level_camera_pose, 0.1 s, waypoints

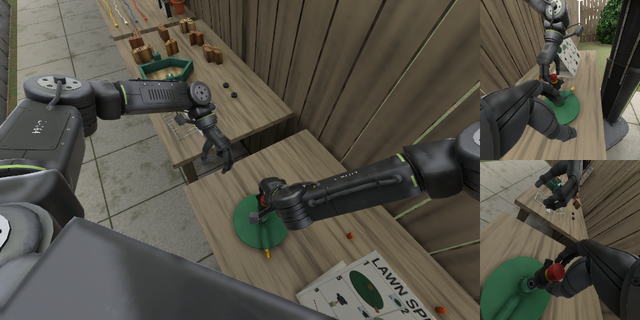R 76 580 250, 1 100 -1, -19 1 98, 36, tips 13 14 105, 20 63 105, 6 63 105, -9 35 50, -18 33 45. L -75 544 342, -21 86 -47, -92 0 40, 53, tips 13 -6 105, 20 -72 105, 5 -72 105, -8 -34 55, -18 -33 50. Base. Camera 768, 0 83 55, 100 0 0
R519645313501600499481501598036t500500500i500500500m500500500r500500500l500500500 L481636336479586453408500540053t500500500i500500500m500500500r500500500l500500500 B500500500

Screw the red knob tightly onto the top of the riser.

R519645313500600500431500572036t499501500i500501500m500501500r500499504l500500502 L481636336480586453408501540053t501500500i500499500m499499500l501500500
